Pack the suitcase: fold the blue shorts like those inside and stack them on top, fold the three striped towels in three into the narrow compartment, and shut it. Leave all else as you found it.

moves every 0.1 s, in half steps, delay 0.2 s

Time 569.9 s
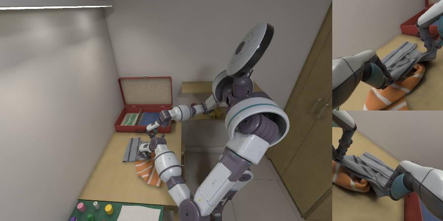C534 R458745499493600500400493504000t520550653i526562654m506559654e588708553 L450745448496599512595507470000t518450653i530443653m505434655e523704328

L499500494e496494491
L499500494
L499500494
hold
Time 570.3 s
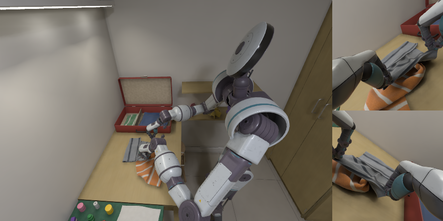C534 R458745499493600500400493504000t520550653i526562654m506559654e588708553 L450745447496599512595507470000t518450653i530443653m505434655e523704326

hold
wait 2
L500500498
L499498496
L499498494
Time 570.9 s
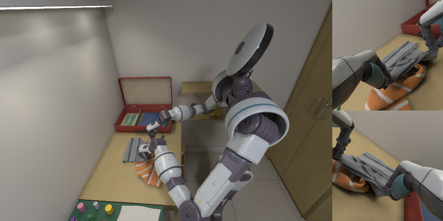C534 R458745499493600500400493504000t520550653i526562654m506559654e588708554 L450745447496599512595507470000t518450653i530443653m505434655e523703326

L499500494
L499500494
L499500494
L499500496500500500500
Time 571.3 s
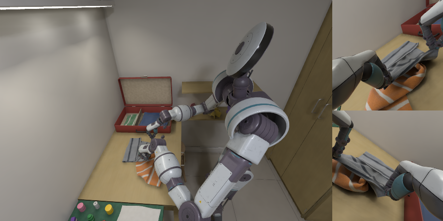C534 R458745499493600500400493504000t520550653i526562654m506559654e588708553 L450744446496599512595507470000t518450653i530443653m505434655e523703325

hold
hold
R506502501500502500500 L501502496
R513504499500504498500 L505504497500502500500
R521506497501506496500 L508504500498504502500
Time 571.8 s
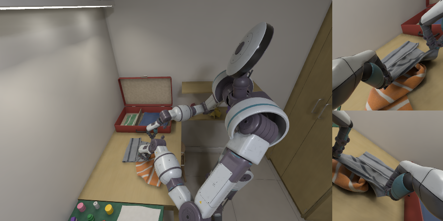C534 R458745499493600500400493504000t520550653i526562654m506559654e589709553 L450745445496599512595507470000t518450653i530443653m505434655e523703324

R526508495499508496500 L510504500
R528512496499510496500 L510506500498504502500
R528516494501512494500 L513510499
R528518492501512494500 L513510499498504500500
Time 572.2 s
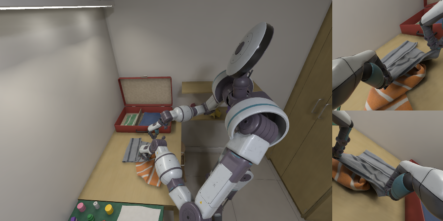C534 R463746499495600500401495509000t520550653i526562654m506559654e592710552 L452746446496599511595508468000t518450653i530443653m505434655e524703324

R526518494499510494500 L514510501496504499500
R524520495499510494500 L512508503496504501500
R524524495499508494500 L514508503498504502500
R524526495499508494500 L512508501498504502500
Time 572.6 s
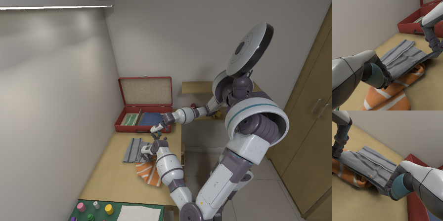C534 R469750497499600500402499518000t520549653i526562654m506559653e595713549 L455748446496599510593507465000t518450653i530443653m505434655e525704324

R521524497499508494500 L512508501498504502500
R519524496499506494500 L512508501498504500500
R515522497499506494500 L510506502498504500500
R511516498 L506504501
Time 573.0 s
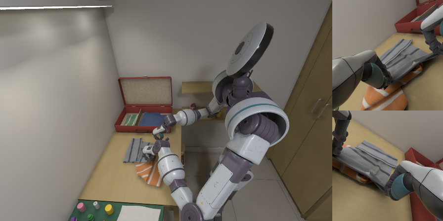C534 R473755496503600499403503523000t520549653i526562654m506559653e598714547 L457749446495600508592508463000t518450653i530443653m505434655e526704323

R506512499500502498500 L506504501500502500500
hold
hold
hold
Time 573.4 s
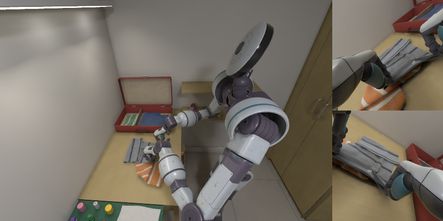C534 R476758496506600498404506526000t520549653i526562654m506559653e599716545 L459750446495600507592507461000t518450653i530443653m505434655e526704323

hold
R503500497502500509500t505525490m501493496
R508498492504500517500t504515494i503490496m500501499
R510498492502500509500t502496499i503508500m500516501
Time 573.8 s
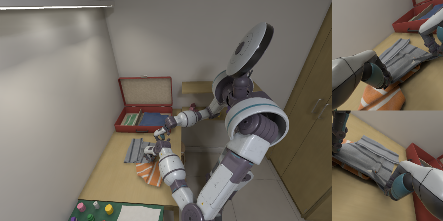C534 R476758496504600499404504526000t520549653i526562654m506559653e601716545 L459751446495600508592507460000t518450653i530443653m505434655e526704323

R507498495499500496500t502483501i501521500m500522501
R505500497498500491500t501481501i501520501
R507500497498500489500i501516500m500513500
R511498496496500489500i501507500m500507500
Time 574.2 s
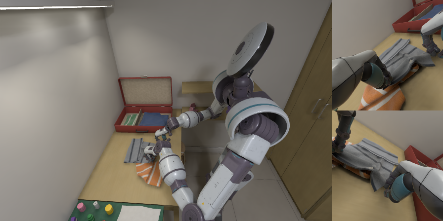C534 R477758494502600499403502526013t521541653i529573654m506576654e603716544 L459750446495600508592507460000t518450653i530443653m505434655e526704323

R513498497496500489500
R515498495498500489500
R515498495498500489500e492494506
R517498496496500489500e492494506
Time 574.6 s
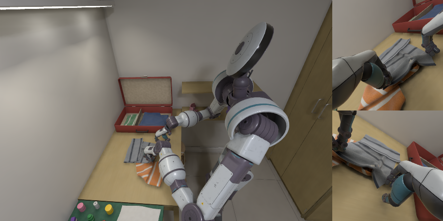C534 R481758494510599497404511526034t521531653i530585654m506585654e601716545 L459751446495600508592507460000t518450653i530443653m505434655e526704323

R517496498498500491500e495496505
R522488495499500494500
R522470493
R522454495
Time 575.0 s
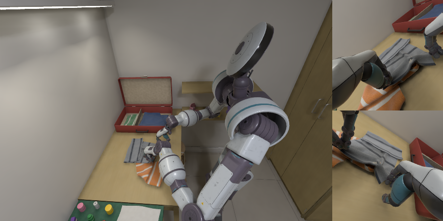C534 R484757493516599496405517526034t521531653i530585654m506585654e600715546 L459751446496600507592507460000t518450653i530443653m505434655e526704323

R519444496
R513438497
R509440496
R505464497
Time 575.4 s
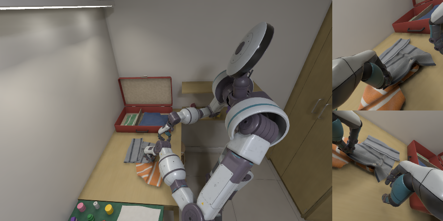C534 R489745491516599496405517526034t521531653i530585654m506585654e600713548 L459750446495600508592507460000t518450653i530443653m505434655e526704323

hold
R500500500
hold
hold
hold
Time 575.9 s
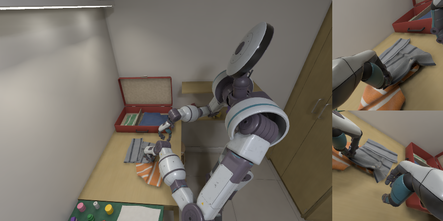C534 R490740491517598496405517526034t521531653i530585654m506585654e599713549 L459751446495600508592507460000t518450653i530443653m505434655e526704323

R488498506
R477498511499498504500
R464496516501494506500
R456496521501492506500
R449496526502492509500
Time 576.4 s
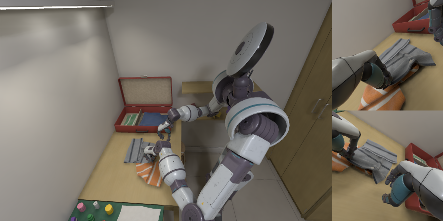C534 R486740493515599496404516524034t521531653i530585654m506585654e596712549 L459750446495600508592507460000t518450653i530443653m505434655e526704323

R445498527502492509500
R443498526502492509500
R441496526502492511500
R443498524500492510500
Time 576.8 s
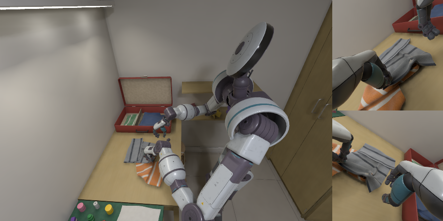C534 R476739497511599498403511519034t521531653i530585654m506585654e592711551 L459751446495600507592507460000t518450653i530443653m505434655e526704323

R444498522500492510500
R444500522502492511500e477488509
R442500522502492511500
R442504522500492508500
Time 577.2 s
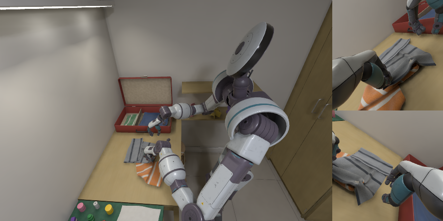C534 R462739503504600499401504512034t521531653i530585654m506585654e585708553 L459751446495600507592507460000t518450653i530443653m505434655e526704323

R442510520501492506500
R442514520501492504500
R443520518499494504500
R443524516499494504500
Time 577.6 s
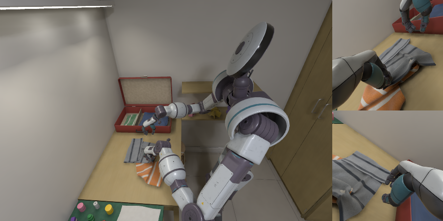C534 R449740508499600500400499506034t521531653i530585654m506585654e578707553 L459751446495600507592507460000t518450653i530443653m505434655e526704323

R447528515499494504500
R453526516501494504500
R460524512
R470518508500496502500
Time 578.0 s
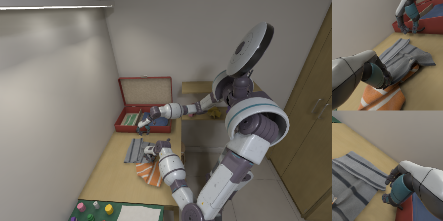C534 R436745512497600500400497501034t521531653i530585654m506585654e571707550 L459751446495600507592507460000t518450653i530443653m505434655e526704323

R478514505
hold
hold
hold
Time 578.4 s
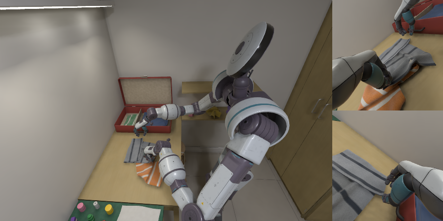C534 R431749513497600500400497499034t521531653i530585654m506585654e567707549 L459751446495600507592507460000t518450653i530443653m505434655e526704323

R500500500
R500502500
R498510500
R498520498500500502500
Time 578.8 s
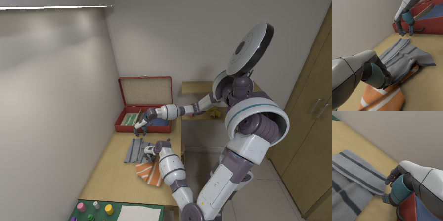C534 R430749513496600500400496499034t521531653i530585654m506585654e567707549 L459750446495600508592507460000t518450653i530443653m505434655e526704323

R499534496
R499542494
R497534493
R497522495
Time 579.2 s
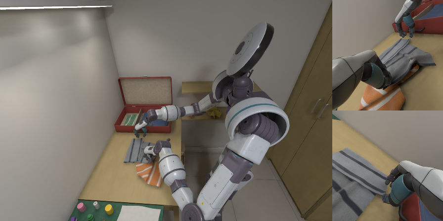C534 R430755513496600500400496499034t521531653i530585654m506585654e568709547 L459751446495600508592507460000t518450653i530443653m505434655e526704323

R498516500502500502500
R500518500
R502514500
R502510500
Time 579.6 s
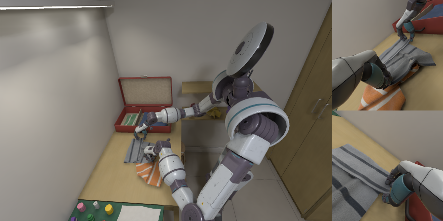C534 R430760512495600500400495499034t521531653i530585654m506585654e569710545 L459750446495600508592507460000t518450653i530443653m505434655e526704323

hold
R500504500
hold
hold
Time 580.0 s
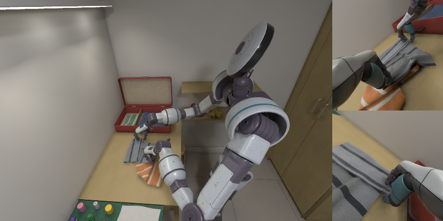C534 R430761512494600500400494499034t521531653i530585654m506585654e569710545 L459751446495600508592507460000t518450653i530443653m505434655e526704323

R498504498t500504500i500497500m500497500
R497504493t500505500i500496500m500495500
R495504495500500500500t500505500i500496500
R495504497500500502500t500504500i500496500m500495500
Rt500503500i500496500m500495500
R496504499t500503500i500496500m500495500
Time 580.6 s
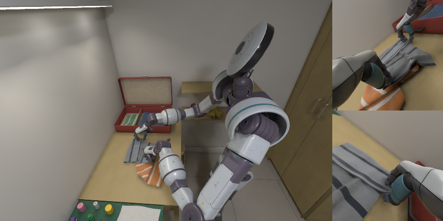C534 R429761511493600500400493499025t521535653i530580654m506581654e569711544 L459751446495600508592507460000t518450653i530443653m505434655e526704323

R494504499500500500500t500503500i500496500m500495500
R494504499t500504500i500496500m500495500
R496504499t500504500i500496500m500495500
R497504497t500504500i500496500m500495500
